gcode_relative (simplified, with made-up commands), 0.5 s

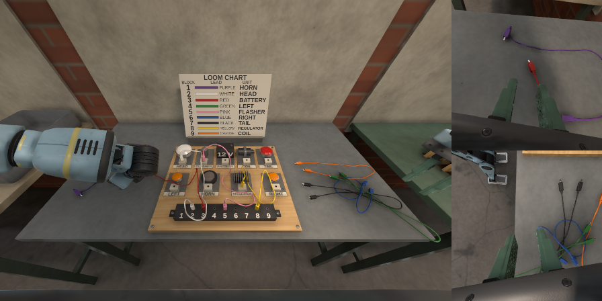R 384 -462 232, -8 28 -96, 97 26 0, 28. L 498 374 106, 22 75 -63, 96 -28 0, 28. Base. Head 0 45. Camera 183 0 543, 71 0 -70, 0 -100 0

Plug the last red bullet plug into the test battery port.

T2 G91 G1 X18.7 Y38.2 Z-27.8 A0.6 B-0.1 C12.1 S27.9
